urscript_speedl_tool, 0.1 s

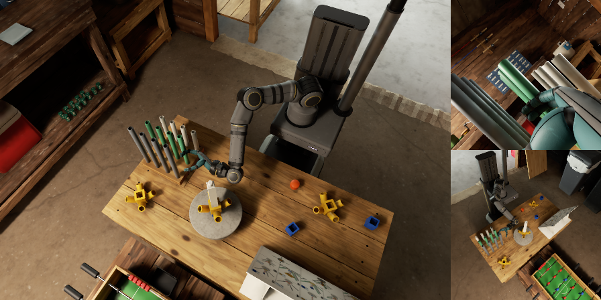R -201 1040 550, -96 -7 -27, -27 0 96, 61, tips 11 0 104, 18 73 105, 3 73 105. Base. Camera 1918, -3 87 50, 100 3 0

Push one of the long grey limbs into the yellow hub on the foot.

speedl(in_tool([-0.005, 0.003, 0.074, 0.04, -0.04, 0.00]), a=5)
rq_move(112)
set_thumb([-0.004, 0.053, 0.000])
set_index([0.000, -0.013, 0.000])
set_middle([0.000, -0.012, 0.000])
set_base([0.000, 0.000, 0.00])
